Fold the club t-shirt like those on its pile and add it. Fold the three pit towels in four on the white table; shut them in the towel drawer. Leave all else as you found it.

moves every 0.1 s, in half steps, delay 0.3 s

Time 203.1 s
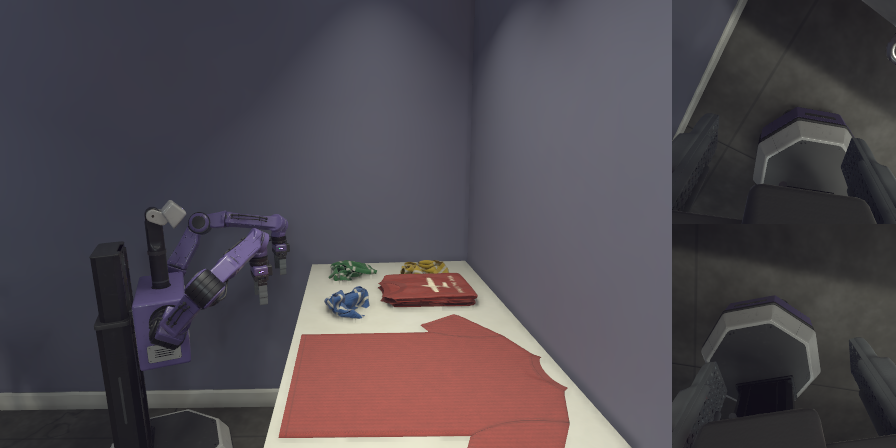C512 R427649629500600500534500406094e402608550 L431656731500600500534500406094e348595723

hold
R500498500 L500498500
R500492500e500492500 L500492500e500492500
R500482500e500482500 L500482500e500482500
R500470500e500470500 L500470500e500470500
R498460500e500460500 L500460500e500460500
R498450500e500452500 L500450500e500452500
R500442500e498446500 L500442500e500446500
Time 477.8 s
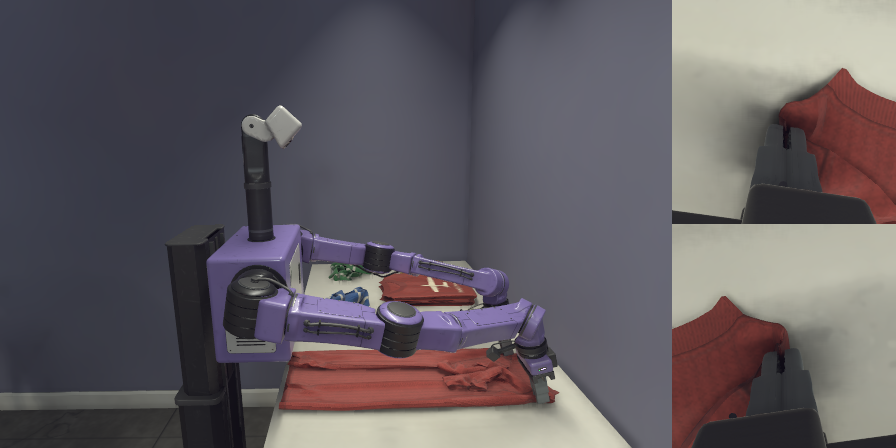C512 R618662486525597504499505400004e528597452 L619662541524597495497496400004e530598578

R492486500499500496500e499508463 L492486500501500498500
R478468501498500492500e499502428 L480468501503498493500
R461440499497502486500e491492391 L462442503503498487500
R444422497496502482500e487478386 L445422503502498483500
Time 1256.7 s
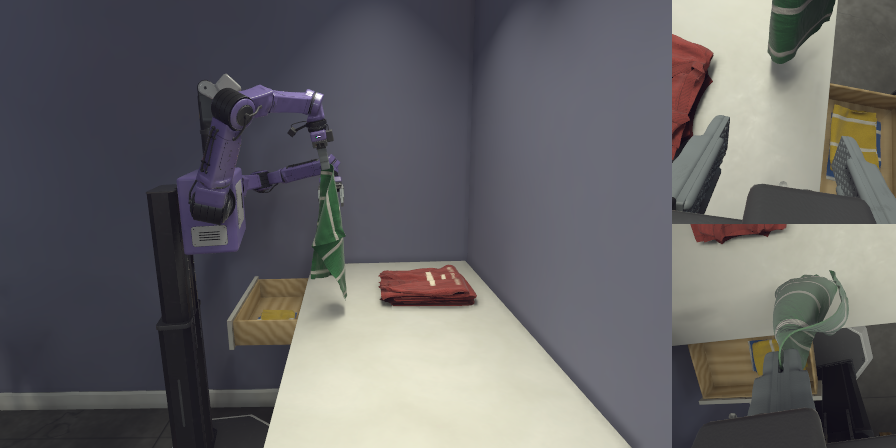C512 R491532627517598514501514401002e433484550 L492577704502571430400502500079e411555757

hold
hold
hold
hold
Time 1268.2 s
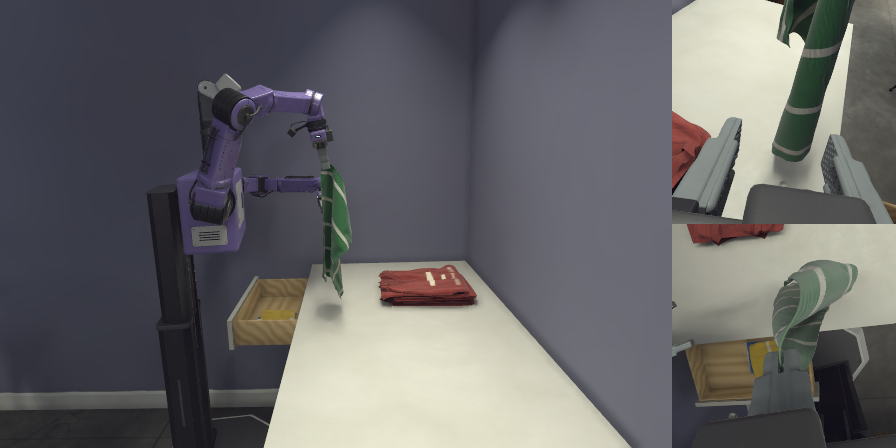C512 R491532627517598513501513401002e433484551 L495580677517537409402502482062e407559758

L501500487494496499497
L499500496498500499497
hold
hold
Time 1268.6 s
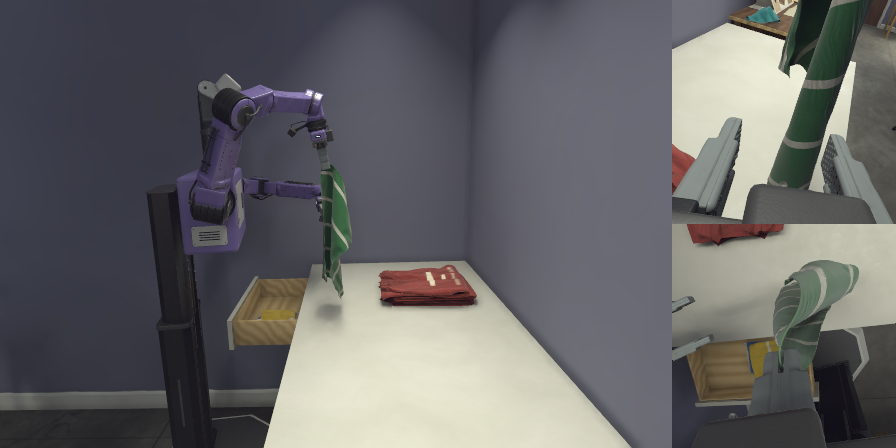C512 R491532627517598513501513401002e433484551 L496580670523525406403500476061e407561757

hold
hold
hold
hold
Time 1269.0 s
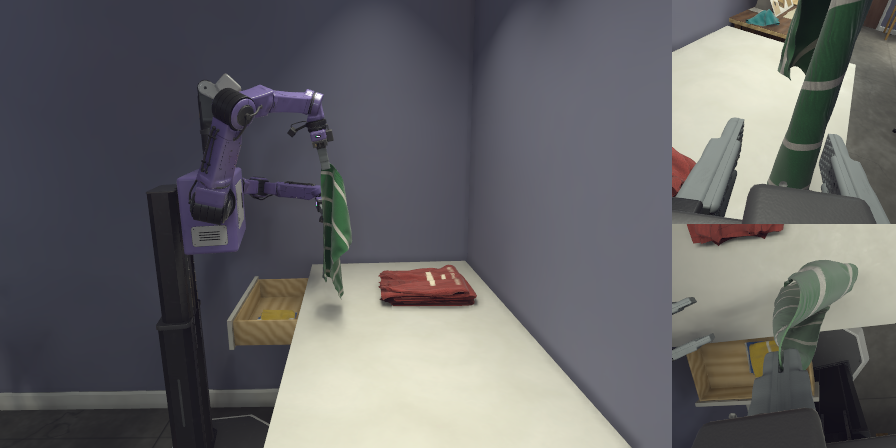C512 R491532627517598513501513401002e433484551 L496580670523524406403500476059e407562757

hold
L500498498
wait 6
L507500488500504500497
L517500475500506500492e532520488
L527502459502512500500
L533502447504516501492
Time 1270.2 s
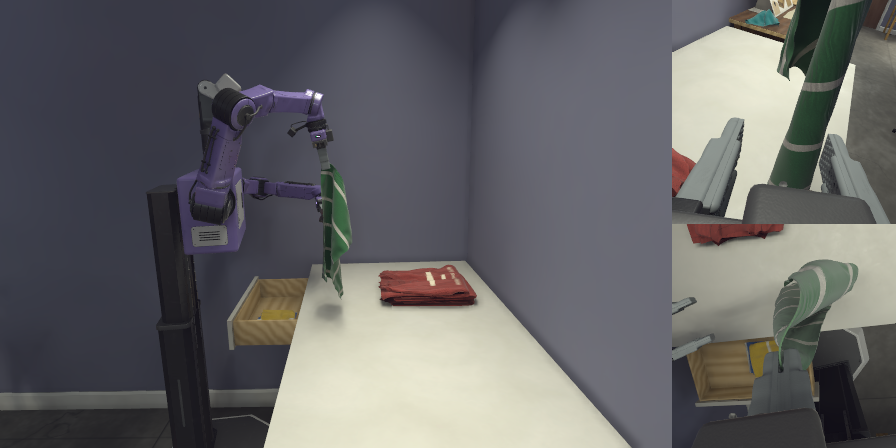C512 R491532627517598513501513401002e433484551 L496580669523524406403500476058e408562757

L535502438504520501500
L531502433504522501495
L524504428504520501500
L515504426502514500496
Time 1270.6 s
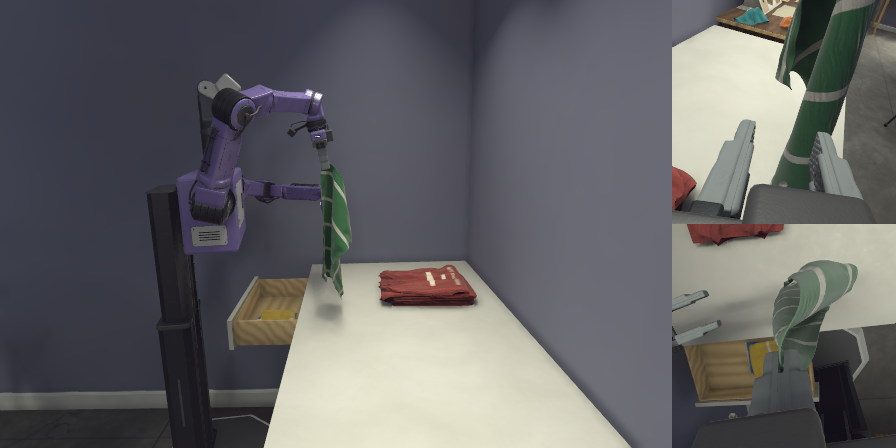C512 R491532627517598513501513401002e433484551 L500580663516525405401500483043e415565755

L509510424502508500500
L503516427e536518471
L502518440
L500516457
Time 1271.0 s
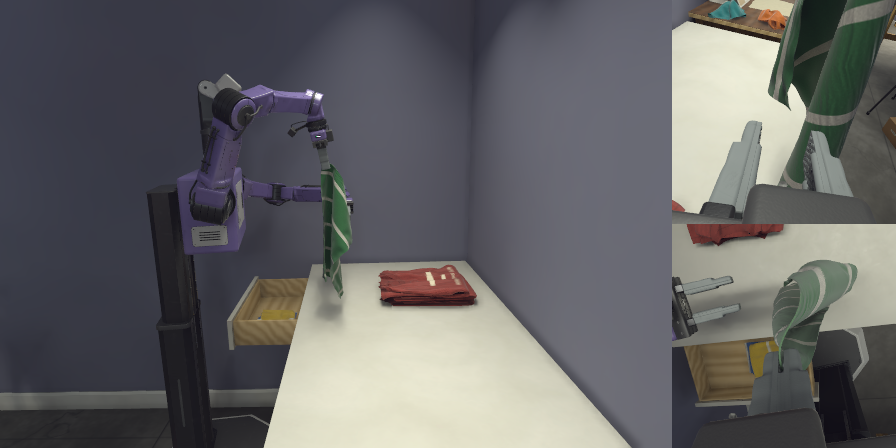C512 R491532627517598513501513401002e433484551 L504581651505527404400500494034e428568748

hold
L500504490500500500497
hold
hold
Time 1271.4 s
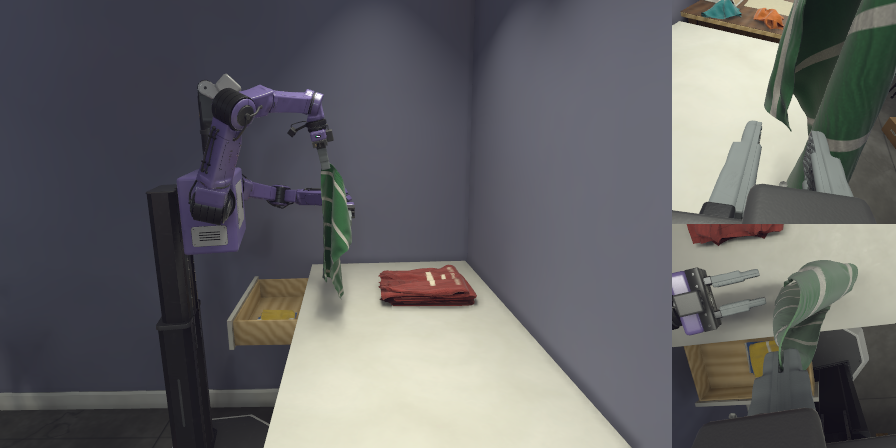C512 R491532627517598513501514401002e433484551 L505584641505528404400500495034e434570743

hold
hold
hold
hold
L499502494
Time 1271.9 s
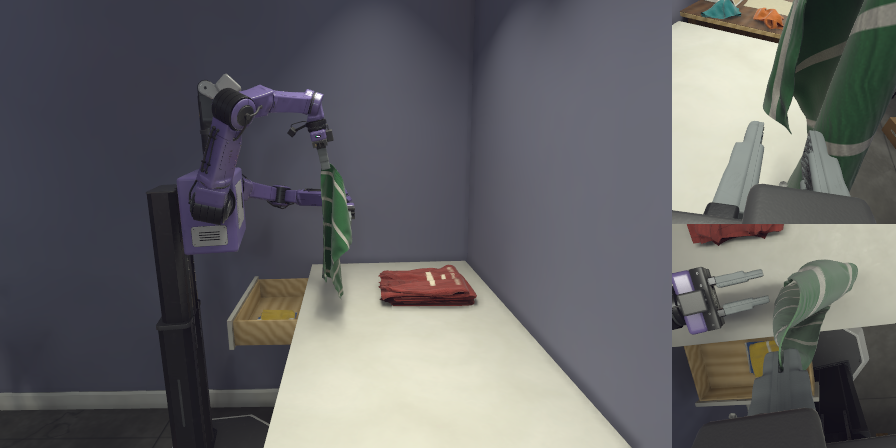C512 R491532627517598513501513401002e433484551 L505584640505528404400500495031e435570743

L497504488
L497508480
L498508474500500500497
L499510469
L498510467
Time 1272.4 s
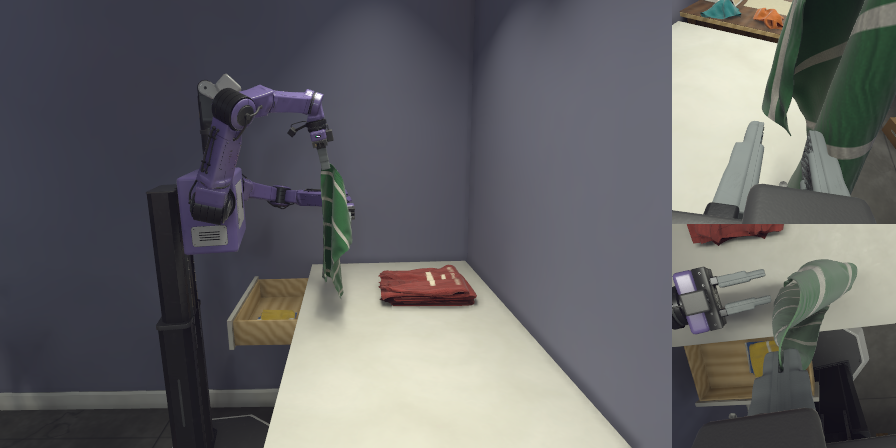C512 R491532627517598513501513401002e433484551 L504584640505528404400500495031e435571743

L498510467
L500508467
L503508468
L505510468
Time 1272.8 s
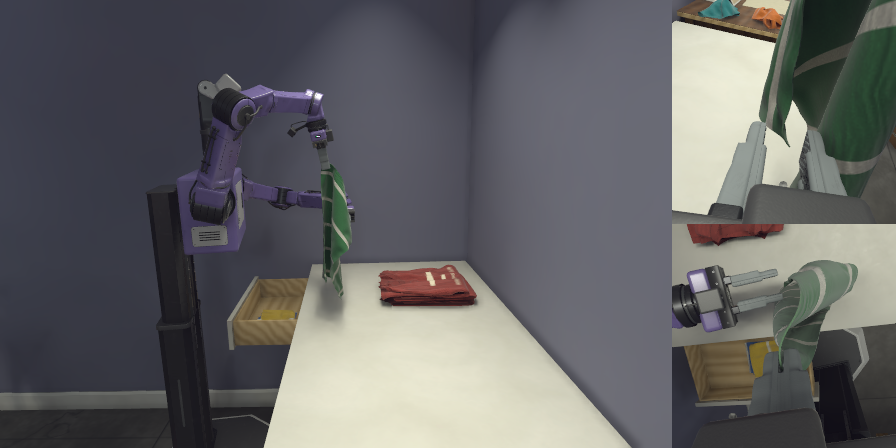C512 R491532627517598513501513401002e433484551 L504586634504528404400500495028e437571741

L506508474
L504504481
L504502489
hold
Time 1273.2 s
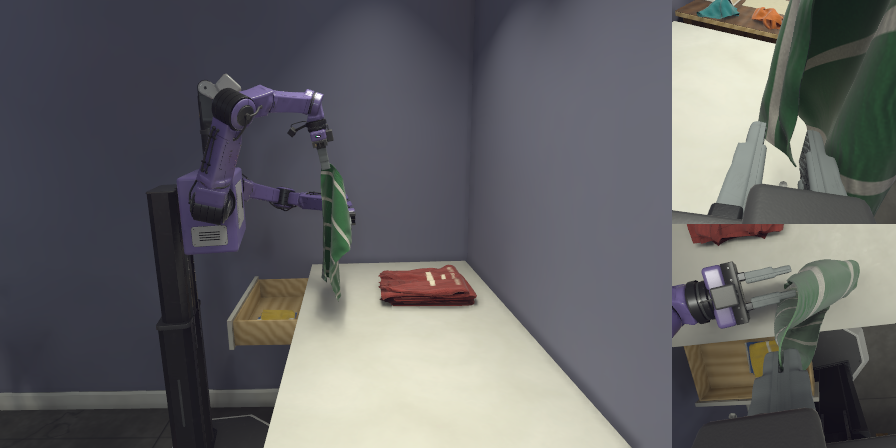C512 R491532627517598513501513401002e433484551 L505588629505528404400500495028e439572738

L500500500500500500497
hold
L500500500
hold
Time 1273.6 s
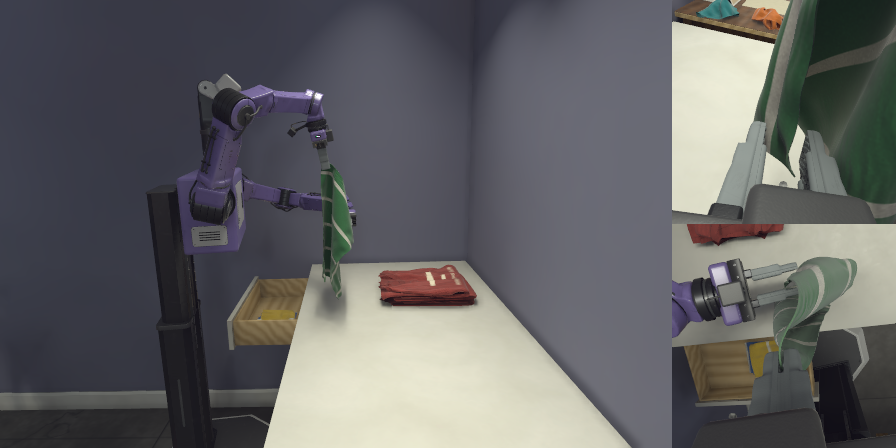C512 R491532627517598513501514401002e433484551 L505588627505528404400500495028e441572736

hold
hold
hold
hold
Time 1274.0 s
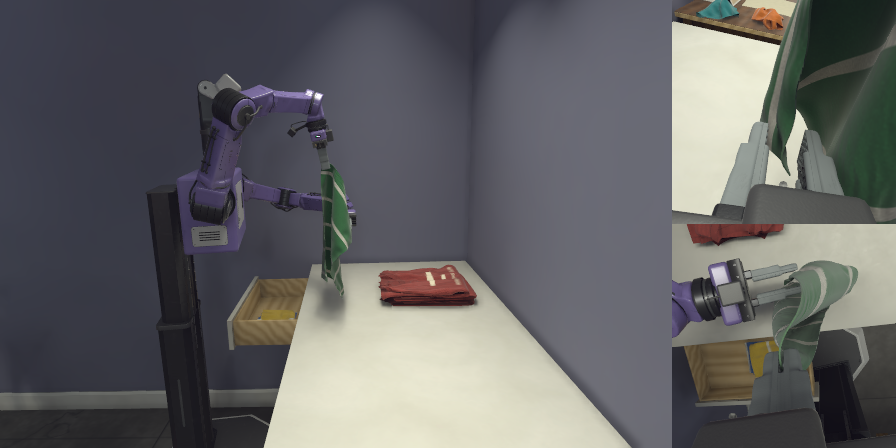C512 R491532627517598513501513401002e433484551 L505588627504527404400500495025e441572736

hold
hold
hold
hold
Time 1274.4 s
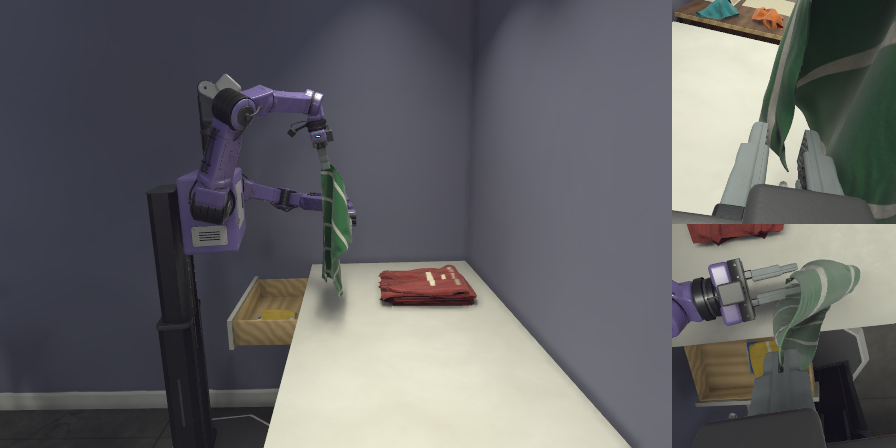C512 R491532627517598513501514401002e433484551 L505588627505528404400500495025e441572736

hold
hold
hold
hold
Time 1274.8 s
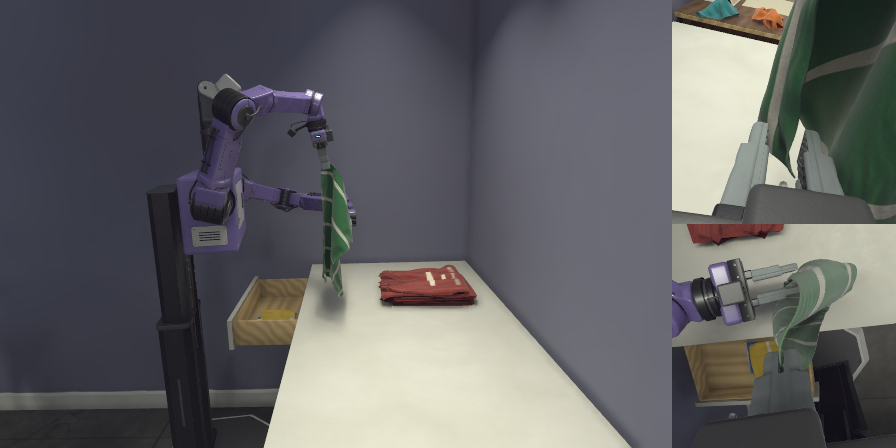C512 R491532627517598513501514401002e433484551 L505588627504528404400500495025e441572736

hold
hold
hold
hold
hold
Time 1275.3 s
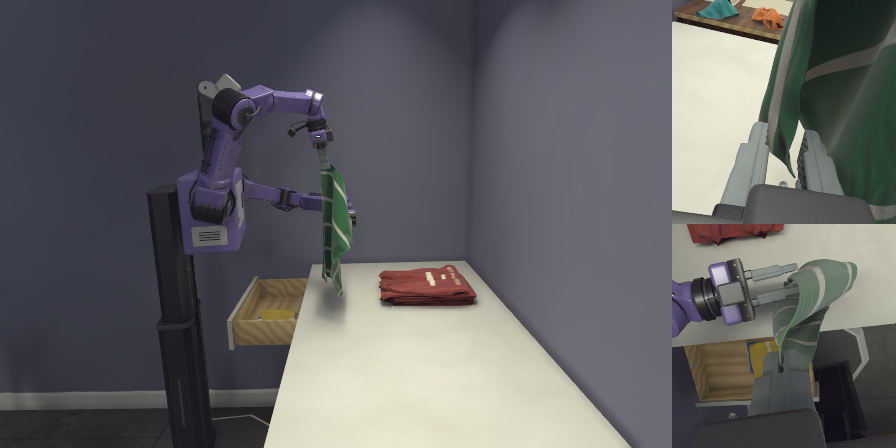C512 R491532627517598513501514401002e433484551 L505588627504528404400500495025e441572736

L501500498500500500487
L503500497500500500475
hold
L504500499
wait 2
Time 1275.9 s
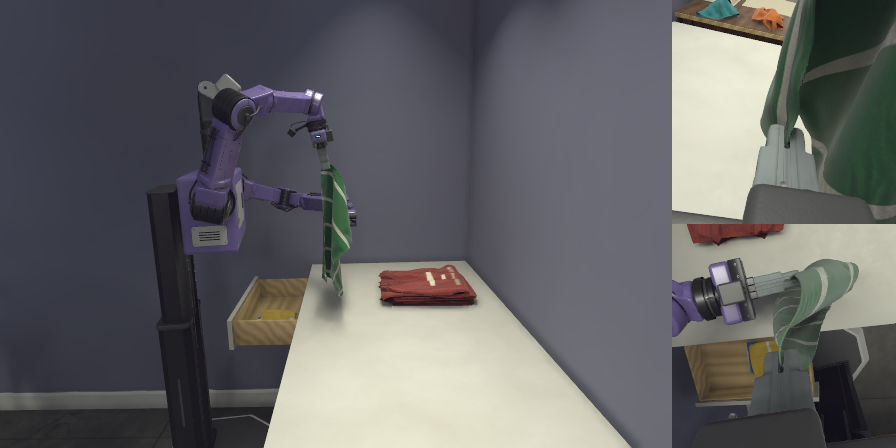C512 R491532627517598513501513401002e433484551 L506588627504527404400500495002e441573736

hold
hold
hold
hold
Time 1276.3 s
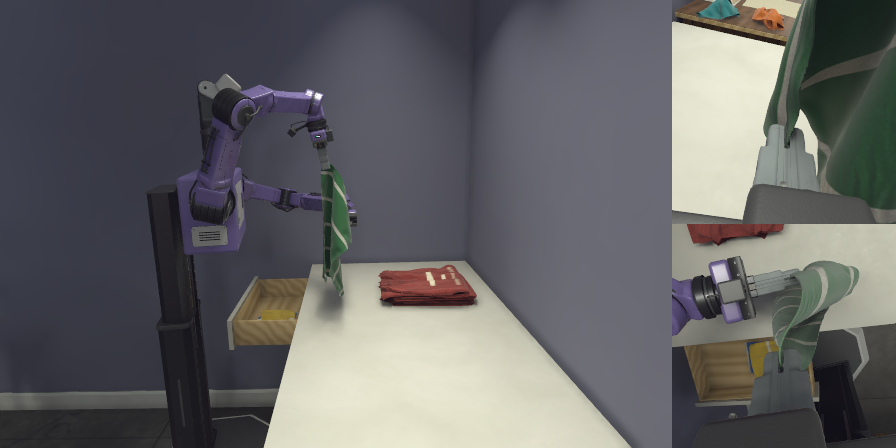C512 R491532627517598513501514401002e433484551 L506588627504528404400500495002e442573736

R499500496498494500500e510506491 L499494504506500501500
R498498490498486500500e520512481 L498486511513500501500
R496500482496474501500e529520468 L496476517520502499500e505462511
R494500477495466503500e536528461 L493468522525502500500
R493500471495462503500e539532458 L490464525529504501500
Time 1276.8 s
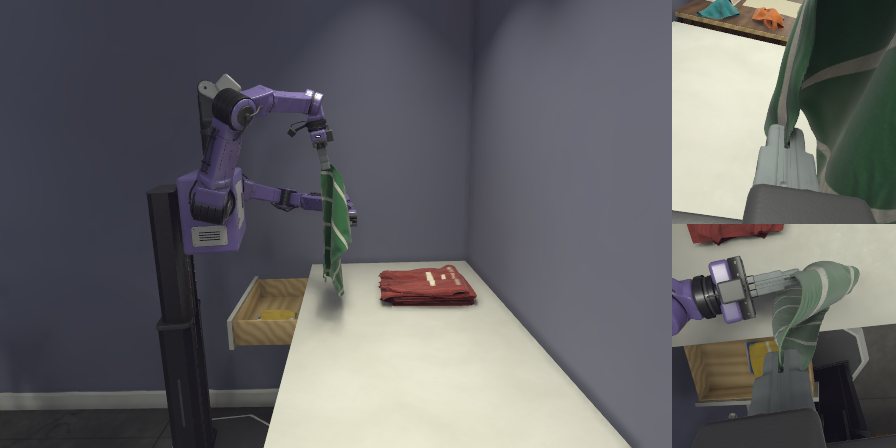C512 R491532627517598513501513401002e434484550 L506588627504528404400500495002e442572736

R492498467495462503500e531530460 L487460530531502501500
R490500465494462501500 L485458532531504501500
R489500463494460501500 L482458535531504501500
R487502464494460501500 L479460534531504501500
